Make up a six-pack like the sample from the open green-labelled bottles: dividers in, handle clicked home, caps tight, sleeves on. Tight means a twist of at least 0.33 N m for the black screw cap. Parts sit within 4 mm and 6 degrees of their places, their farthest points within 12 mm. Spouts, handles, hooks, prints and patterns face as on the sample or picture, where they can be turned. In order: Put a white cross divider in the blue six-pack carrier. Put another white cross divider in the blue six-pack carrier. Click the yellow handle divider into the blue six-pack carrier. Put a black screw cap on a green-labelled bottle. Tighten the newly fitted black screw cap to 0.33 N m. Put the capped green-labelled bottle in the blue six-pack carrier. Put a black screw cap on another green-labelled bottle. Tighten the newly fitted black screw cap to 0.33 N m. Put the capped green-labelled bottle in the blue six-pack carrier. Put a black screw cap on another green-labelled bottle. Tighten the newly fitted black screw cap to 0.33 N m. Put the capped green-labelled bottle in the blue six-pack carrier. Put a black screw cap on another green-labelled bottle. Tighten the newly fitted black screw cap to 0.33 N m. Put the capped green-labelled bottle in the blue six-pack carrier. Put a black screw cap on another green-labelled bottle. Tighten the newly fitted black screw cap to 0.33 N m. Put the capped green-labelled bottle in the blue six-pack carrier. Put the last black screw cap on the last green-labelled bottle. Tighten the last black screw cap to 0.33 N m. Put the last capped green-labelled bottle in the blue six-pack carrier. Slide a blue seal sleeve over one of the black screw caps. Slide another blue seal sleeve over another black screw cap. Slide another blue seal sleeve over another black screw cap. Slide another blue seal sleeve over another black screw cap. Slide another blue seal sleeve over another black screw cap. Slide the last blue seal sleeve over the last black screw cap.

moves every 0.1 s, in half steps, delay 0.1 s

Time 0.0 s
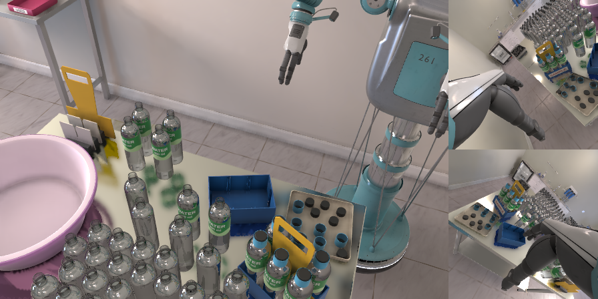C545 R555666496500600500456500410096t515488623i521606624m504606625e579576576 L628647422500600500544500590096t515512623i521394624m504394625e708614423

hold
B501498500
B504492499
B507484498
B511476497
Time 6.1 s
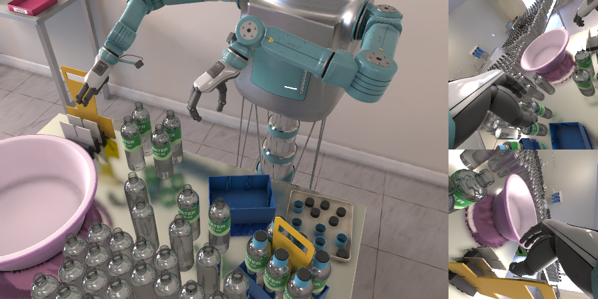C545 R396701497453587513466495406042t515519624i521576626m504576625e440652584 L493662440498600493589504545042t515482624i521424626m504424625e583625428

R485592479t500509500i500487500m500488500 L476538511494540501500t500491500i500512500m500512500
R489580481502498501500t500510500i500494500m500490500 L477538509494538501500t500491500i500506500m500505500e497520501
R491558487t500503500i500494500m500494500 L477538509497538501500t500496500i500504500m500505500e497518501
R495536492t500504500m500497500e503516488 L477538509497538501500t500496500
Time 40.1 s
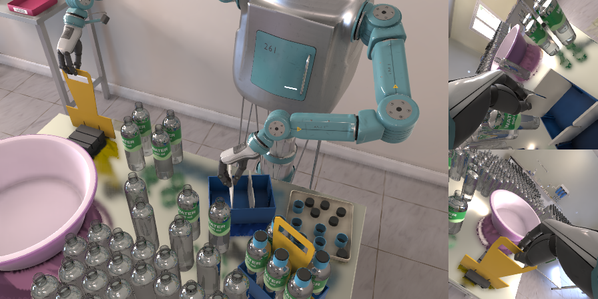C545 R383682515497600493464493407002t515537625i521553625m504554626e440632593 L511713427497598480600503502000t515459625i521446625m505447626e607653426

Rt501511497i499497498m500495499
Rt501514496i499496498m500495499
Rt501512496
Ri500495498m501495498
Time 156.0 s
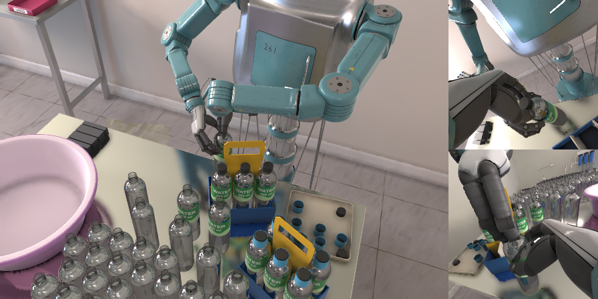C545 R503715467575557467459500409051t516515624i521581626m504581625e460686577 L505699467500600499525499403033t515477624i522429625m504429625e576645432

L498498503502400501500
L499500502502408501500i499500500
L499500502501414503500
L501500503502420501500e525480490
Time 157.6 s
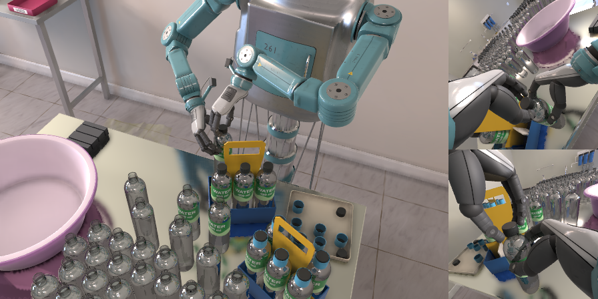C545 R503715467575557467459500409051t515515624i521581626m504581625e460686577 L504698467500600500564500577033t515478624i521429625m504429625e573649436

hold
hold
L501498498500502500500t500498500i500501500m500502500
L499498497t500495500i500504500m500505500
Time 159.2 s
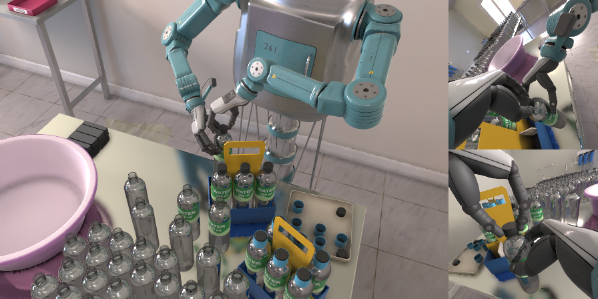C545 R503715468575557467459500409051t515515624i521581626m504581626e460686577 L504699467501600499600499506020t516471624i521435625m504436625e588642427

L501502498503590499500e511450490
L499500497502580501500
L498500496502576501500
Rt502529493 L497500498500578500500e483532508
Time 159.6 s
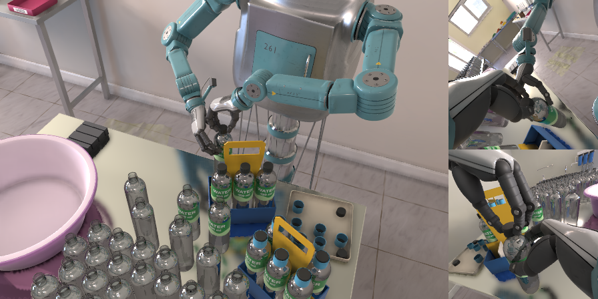C545 R503715467575557467459500409051t515515624i521581626m504581626e460686577 L504699467501600500585499447020t516471624i521435625m504436625e588636426

L498500499500578500500
L500500500502568501500
L500500500502558501500
L500500500500552500500t497473489i499518493
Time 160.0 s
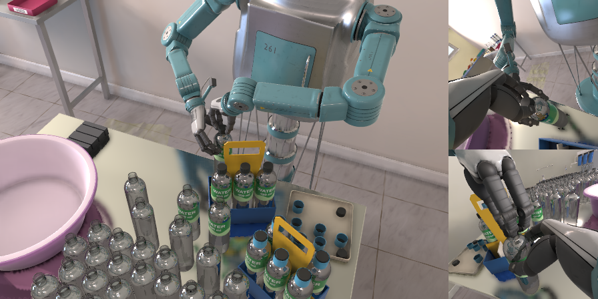C545 R503715468575557466459500409051t516515624i521580626m504580625e460687577 L504699467500600500550500413019t520470624i521435625m504438625e582643429

L500500500498552499500t495473490m501508497
L499500502498552499500
L499500502500550500500t492474490i500520493
L500500500500538500500
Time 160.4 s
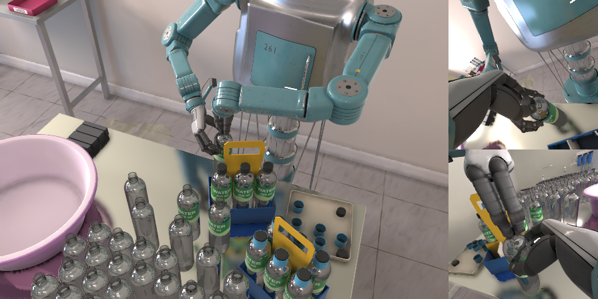C545 R503716468575557466459500409051t516515624i521580626m504580625e461687577 L504699467500600500516500401018t523470624i519434625m504439625e574645434

L500500500499526502500t490474490i501520493m501506497
L500500500499520502500t489474489e482490510
L500500500500518500500
L500500500498518499500t488474489
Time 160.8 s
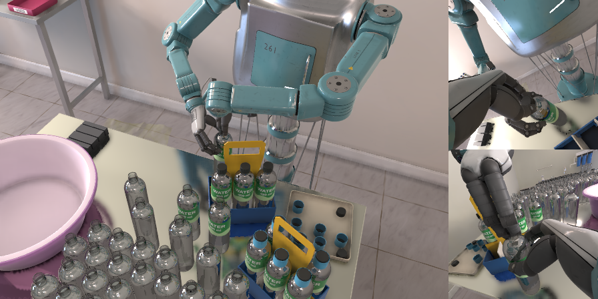C545 R503716467575557466458500409051t517514624i521580626m504580625e461687577 L504699466500600501501501400018t523470624i521434625m504439625e570644436

L502500501498520499500
Rt499530493 L502500501498520499500t486474489
R500498500500500500500 L500500500500494500500
Lt484474489
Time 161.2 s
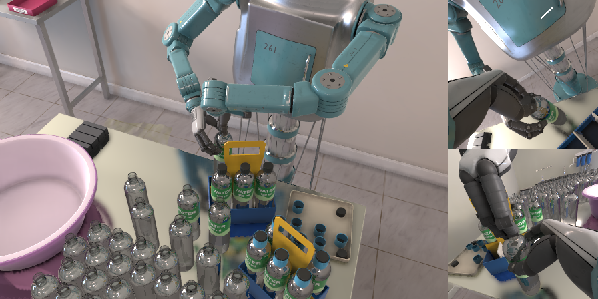C545 R503716468574557465457499410051t517514625i520580625m504579625e462687578 L503699467500600500496500400018t523470624i521434625m504439624e568644437

hold
R500498500t497530493m501492499
L499500502500502500500
Rt497528493i500483497m501493499 Lt494487496i500510497m500503498
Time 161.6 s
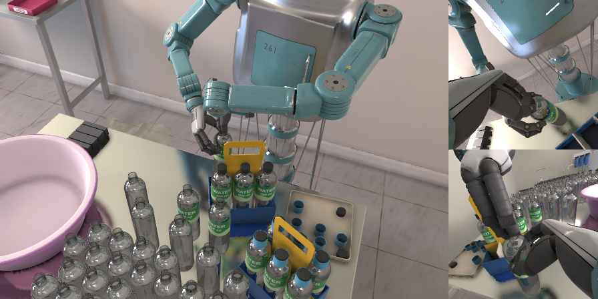C545 R503716468574557464457499410051t517514625i520580625m504579625e462687578 L503699467500600500499500400018t522470624i521434625m504439625e569644437

Rt497527494i500484497 Lt500501500i500501500m500501500
R501500498t499514498i500492499m500496499 Li500499500m500499500
Rt501500500i500499500m500499500 L499500502t498502500i500499500m500498500
Rt502499500i500501500m500501500 Lt497501500i500498500m500497500
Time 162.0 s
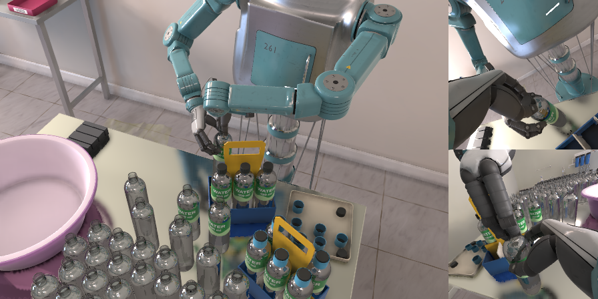C545 R503715467574557465458500409053t515513624i521581625m504580625e461687577 L504699467500600500499500400022t524472624i521432625m504438625e569644437

Rt502499500i500501500m500501500 Lt498502500i500498500m500497500
Rt501499500i500502500m500502500 L502500501500496500500t495509500i500492500m500490501
Rt501498500i500502500m500502500 L503498499500488500500t493510500i500494500m500490501
Rt500492500i500508500m500508500 L503498499500480500500t493507500i500497500
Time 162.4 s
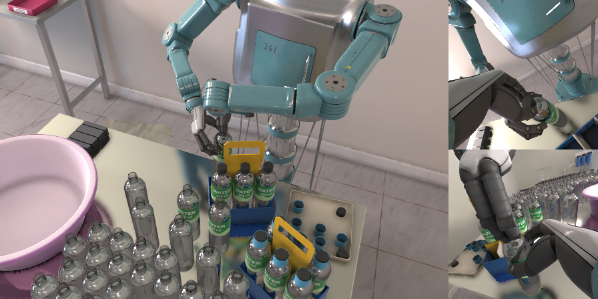C545 R503715467574557465458500409058t516511625i521583625m504583625e461687577 L504699467500600500502500400037t519480624i521426626m504429625e570644436

Rt499489500i500512500m500513500 L503498499500478500500t496502500
Rt499492500i500509500m500509500 L503498499500482500500t499499500
Ri500502500m500503500 Lt500499500
Rm500499500
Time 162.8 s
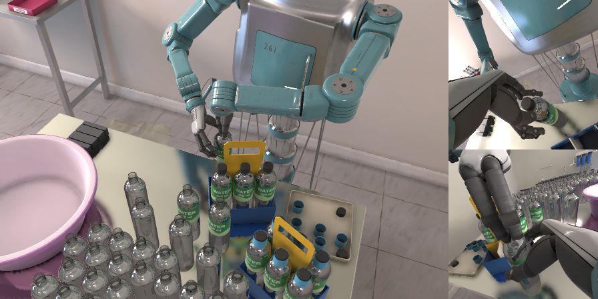C545 R503715467574557466458500409078t516501625i521594626m504594625e461687577 L504698467500600500514500401040t516481624i521426626m504426626e574644434

hold
Rt500501500
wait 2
R490500505 L503500499m500501500
R476498511 Lt500495499i500504499m500502499
R457494515500502500500 Lt500498500i501503500m500503500
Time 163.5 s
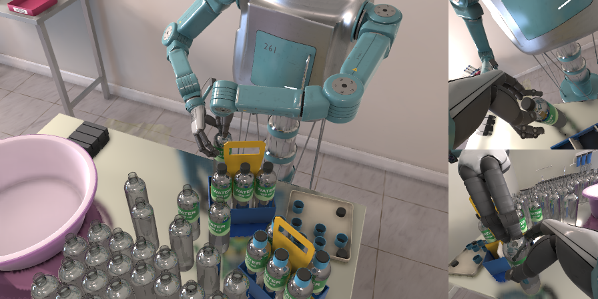C545 R501715468574557465458500409077t516501625i521593626m504593625e459685578 L505698467500600500514500401040t516481624i521426625m504426626e574644434

R440492512500506500500 L500502500t500496500i501505500m500505500
R429492488500514500500 Li500504500m500505500
R428494461500524500500 Lt499497500i500505500m500505500
R441494436500530500500 Lt499497500i500504500m500505500
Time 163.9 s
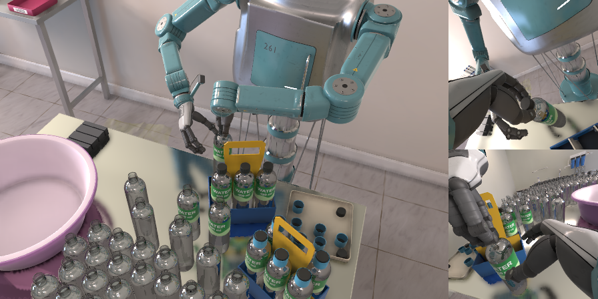C545 R488714467572557460452500412077t516501625i521593626m504593625e456681579 L505698467500600500514500401030t516477624i521432625m504432625e574645434

R454494419500534500500 Lt500497500i500504500m500505500
R465496409500536500500 Lt500496500i499500500m500505500
R473496405502536501500 Lt500499500i500499500m500503500
R479496403502536501500 Lt501493499i500505499m500502499
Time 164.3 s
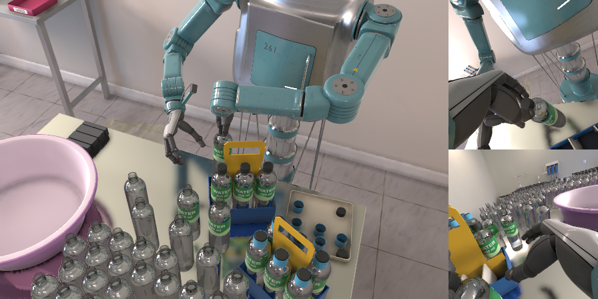C545 R478713450561557444432500426077t516501625i521593626m504593625e468694565 L505698467500600500514500401024t515474624i521434625m504436626e574645434

R481494403500536500500 Lt501485496i500511497m501505497
R486496410500534500500 L500498500
R489498420502530501500e554510416 L500494500t501485496i499510497m501507498
R494498442502522501500e529498440 L500486500
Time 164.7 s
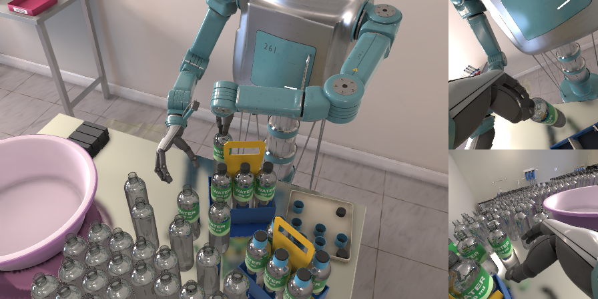C545 R474712430546557432417501445077t516501625i521593626m504593625e481699546 L505698467500600500514500401021t515473624i521436625m504437625e574645434

R498496463499514502500e514496464 L503474499500498500500t501483495i499511496m500507497
R498498485 L507460497500496500500t501481494i499512496m500508497e512472489
R500500496 L513448494500492500500t502478493i499514495m500508496
L523438491500490500500i500513496
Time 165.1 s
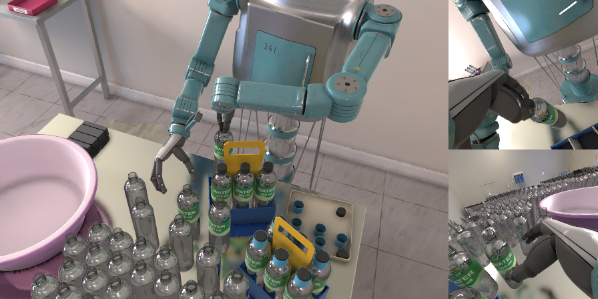C545 R473712423539557428412500452077t516501625i521593626m504593625e483699541 L506693466500600500516500401020t515473624i521437625m504437625e576640432

L531432484500488500500
L543428477500486500500
L552430471500484500500e564464474
L559438467500484500500e570464476
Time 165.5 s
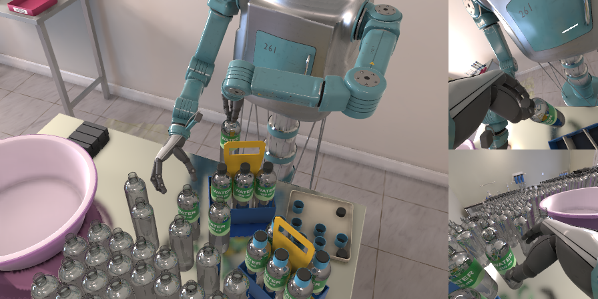C545 R473712423539557428412500452077t516501625i521593626m504593625e483699541 L513679462500600500525500403020t515472624i522437625m504437625e587633426

L561450460500486500500e572474480
L560464458501488498500e573484485
L555476454501488498500e563490490
L547490459e554496494
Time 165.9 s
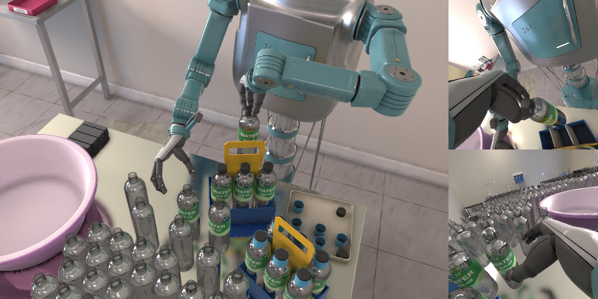C545 R473712423539557428412500452077t516501625i521593626m504593625e483698541 L526670454500600500535500406020t515472624i522437625m504437625e603629423

L540500464500496500500e543502496
L528502471e534502498
L519502481
L511502490
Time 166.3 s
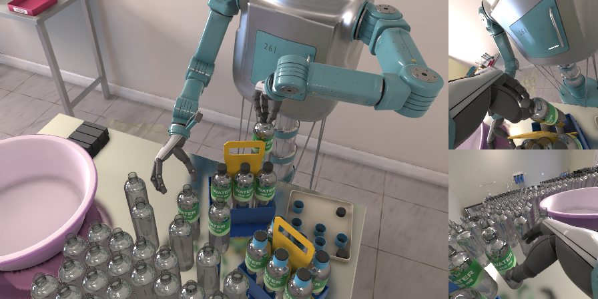C545 R473712423539557428412500452077t516501625i521593626m504593625e483699541 L533670446499600500538500408020t515472624i522437625m504437625e610630422

L506498494
L502498497
hold
hold
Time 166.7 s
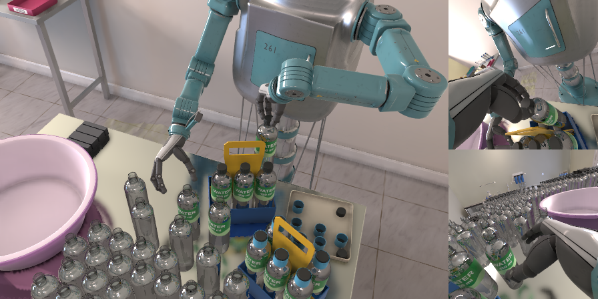C545 R473712423539557428412500452077t516501625i521593626m504593625e483699541 L535670445500600500538500408020t515472624i522437625m504437625e611630422

hold
hold
hold
hold
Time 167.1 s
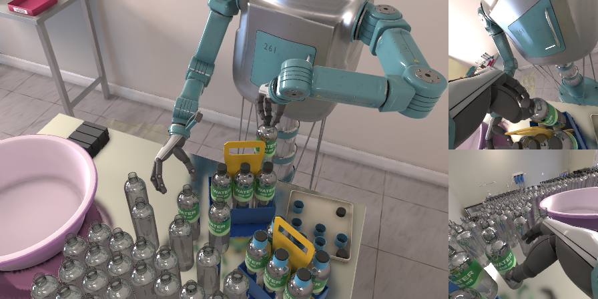C545 R473712423539557428412500452077t516501625i521593626m504593625e483699541 L535670445500600500538500408020t515472624i522437625m504437625e611630422

hold
hold
hold
hold
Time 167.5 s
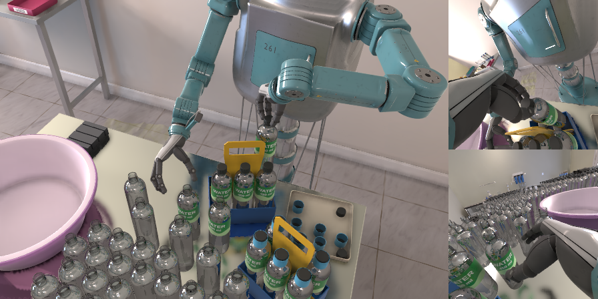C545 R473712423539557428412500452077t516501625i521593626m504593625e483699541 L535670445500600500538500408020t515472624i522437625m504437625e611630422

R505502492 L500502500
R510504480e502494482 L499510497
R519508467500502500500e497490472 L500516496500498500500
R523512460e496486465 L500518496
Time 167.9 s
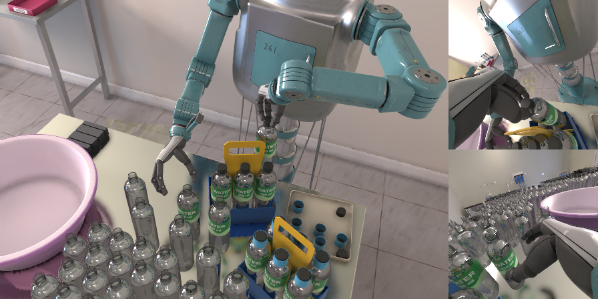C545 R474712420539557428412500452077t516501625i521593626m504593625e483698538 L534672445500600500538500408020t515472624i522437625m504437625e611631422

R521512459e500486462 L500522496
R520510461e506486464 L500526496
R518508469e513492468 L500532496
R515506476t500502500i500498500m500497500 L501534498
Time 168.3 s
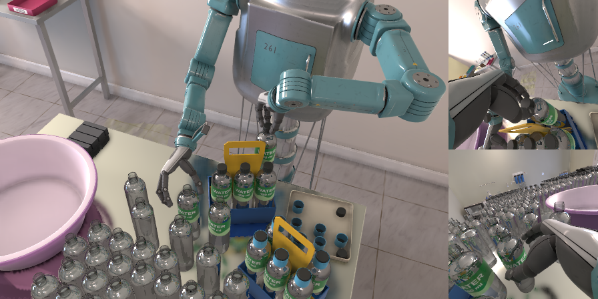C545 R479715412539557428412500453077t516501625i521593626m504593625e484695530 L535678444500600500539500408020t515472624i522437625m504437625e611634422

R508504488t500504500i500496500m500495500 L502542501
Rt500504500m500495500 L499548502
Rt499504500i500496500m500495500 L499554502
R500500500t499504500i500496500m500496500 L499552502
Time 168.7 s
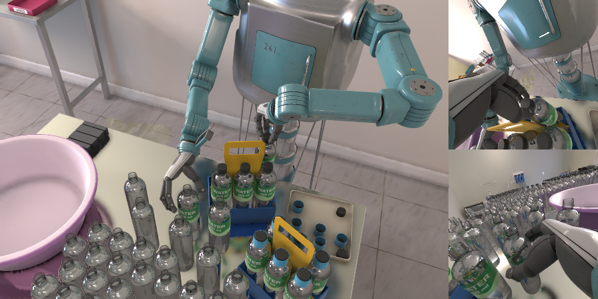C545 R480716409539557428412500453069t516505625i521589626m504588625e486695529 L535688444500600500539500408020t515472624i522437625m504437625e611639423

Rt500504500i500496500 L501540503e499514502
Rt500505500m500498500 L501526503e497504501
Rt500501500m500499500 L500516500
Rt500504500i500497500m500498500 L500514500t501484496i499510497m501506498
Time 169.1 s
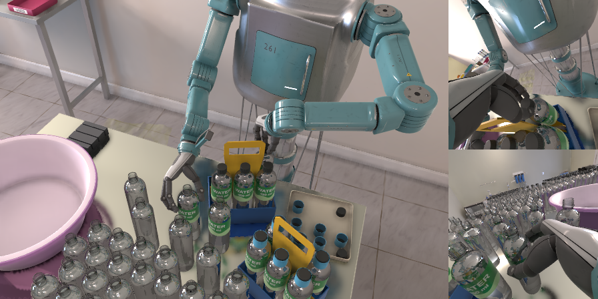C545 R480716409539557428412500453060t515510625i521585626m504584625e486695529 L535696444500600500539500408020t515472624i522437625m504437625e611642423

Rt500499500i500499500m499500500 L500508500t500495499i499503499m500502499
Rt500499500m500501500 Lt500501500i500499500m500499500
Ri501501500m500501500 Lt500501500
Lt500501500i500498500m500498500
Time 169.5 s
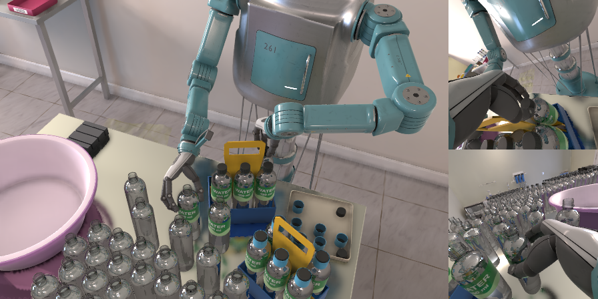C545 R480716409539557428412500453059t515510625i521584626m504584625e486695529 L534697444500600500539500408023t515474624i522436625m504436625e611642423

Lt500501500i500498500m500498500
Lt500505500i500494500m500493500
Lt500506500i500494500m500493500
Lt500503500
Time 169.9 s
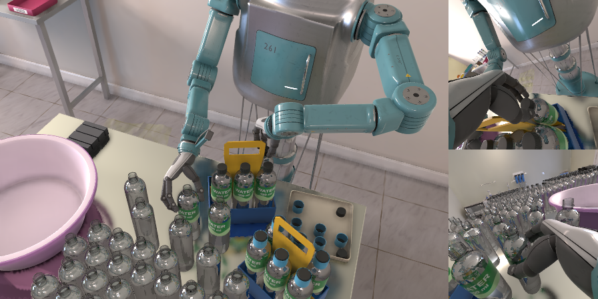C545 R480716409539557428412500453060t515509625i522584626m504585625e486695529 L535697444500600500539500408031t515478624i522431625m504431625e611642423

Rt500502500i500498500m500497500 Li499498500
Rt500504500i500495500m500495500 L500490500t500499500
Rt500504500m500495500 L503476499
Rt500499500i499500500m500501500 L515464498500496500500t500499500
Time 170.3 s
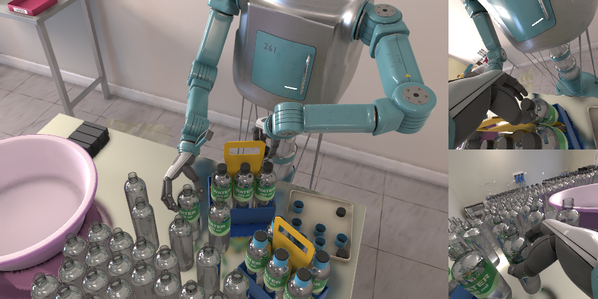C545 R480716409539557428412500453056t515511625i522582626m504582626e486695529 L535696444500600500539500408036t515479624i521428625m504428625e611642423

Rt500508499i499496499m500498499 L532462494500492500500
Rt501517498i499490499m500495499 L557478489500488500500
Rt501523496i500485498m500491498 L578502486500486500500
L587528482500484500500
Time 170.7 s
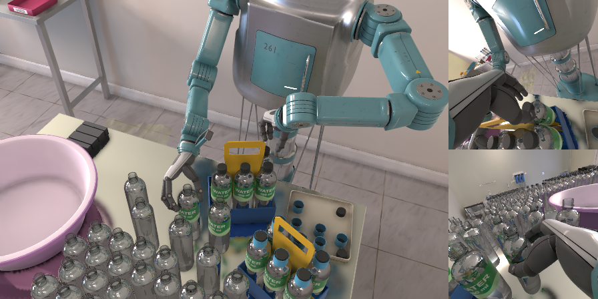C545 R480716409539557428412500453053t515514624i521581625m504582625e486695529 L543690443500600500545500411035t515479624i521428625m504428625e624639424

R500498500t501522496i500484498m500490498 L587546482500486500500e589506524
R499492502 L586556481501488498500e580506527
R498482503 L583560482501488498500e575508531
R499472513500498500500t502522496 L581562481500490500500
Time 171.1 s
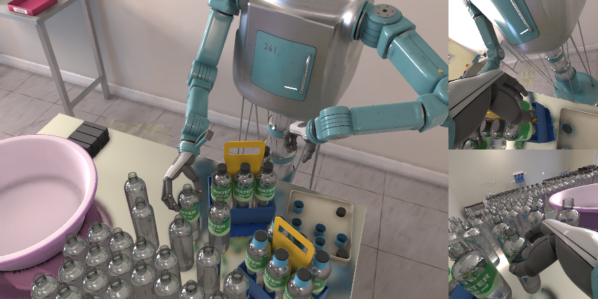C545 R480715410539558428412500453052t514514624i521580625m504581625e485695529 L562700439500600500554500416035t515479624i521428625m504428625e642641430

R498464529499496502500e469500526 L581564481500492500500
R496460552499494502500e457502546 L578566478500494500500
R495458568500492500500t504523496 L574570481498494499500
R496462578500490500500 L572570480498494499500
